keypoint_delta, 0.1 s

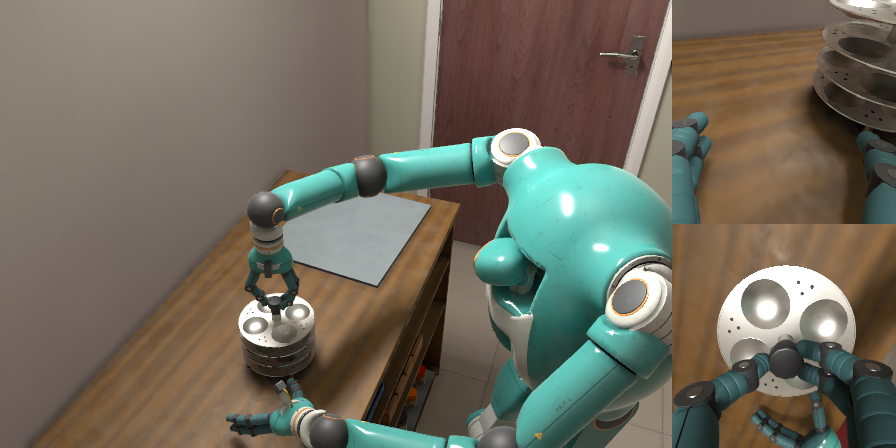R -158 916 1000, -2 100 0, 100 2 -2, 21, tips 0 -19 145, 12 18 145, -12 19 146. L -176 1051 837, -60 45 67, 74 0 67, 126, tips 0 75 145, 12 -74 147, -12 -74 147. Base. Camera 1091, -2 58 81, 100 3 0

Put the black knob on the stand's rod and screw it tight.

R502503500516500512481500489t500529486i500477490m500476490 L500500500 B500500500
